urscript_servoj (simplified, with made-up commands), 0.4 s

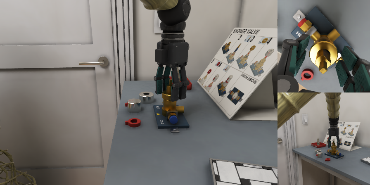R joints 149 38 16 98 -46 -64 13, 742 -414 88, 0 0 -100, 11 -99 0, 62. Torso joints 470. Base. Camera 428 -877 278, 39 86 -33, 91 -41 -1
servoj([2.5996, 0.6679, 0.2812, 1.7038, -0.8113, -1.1179, 0.2246])
rq_move(113)
set_torso([0.470])
set_base([0.000, 0.000, 0.0000])

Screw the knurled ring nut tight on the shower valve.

servoj([2.5387, 0.7834, 0.4396, 1.7013, -0.9523, -1.2220, -0.5764])
set_base([0.000, 0.000, -0.0002])
